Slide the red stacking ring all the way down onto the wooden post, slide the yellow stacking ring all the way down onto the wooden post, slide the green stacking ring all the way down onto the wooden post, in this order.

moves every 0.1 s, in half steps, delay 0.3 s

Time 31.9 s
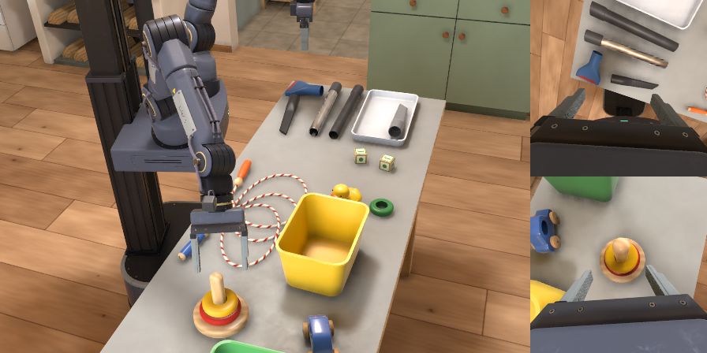C535 R470726488502585448400500496089e440632578 L525693698500600500491500400110e463619742

R583474573505482502500
R588486569504482500500
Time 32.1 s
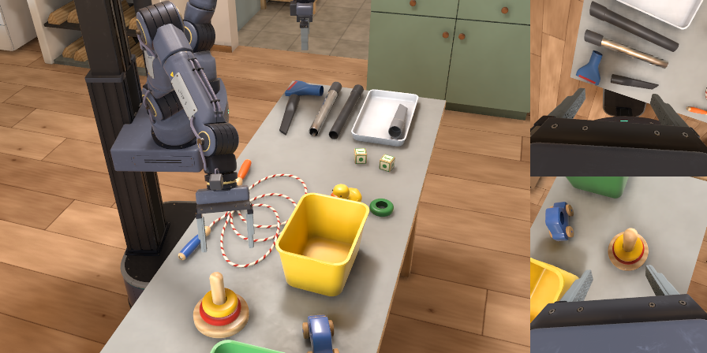C535 R476717498506586450401500489089e436626586 L525693698500600500491500400110e463619742

R594492567504482500500
R592496563504484500500
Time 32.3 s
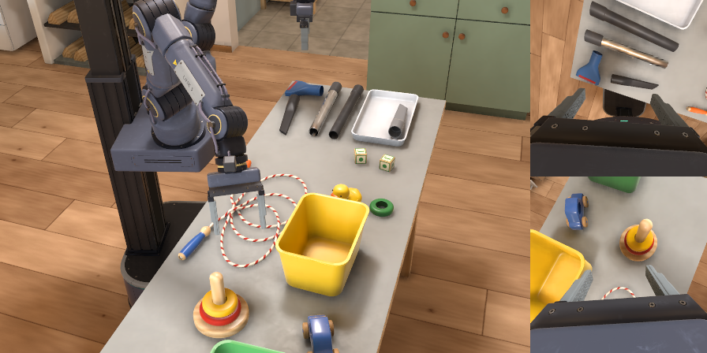C535 R482714504508587451401500483089e436625588 L525693698500600500491500400110e463619742

R594498562504484500500
R594500562504482500500
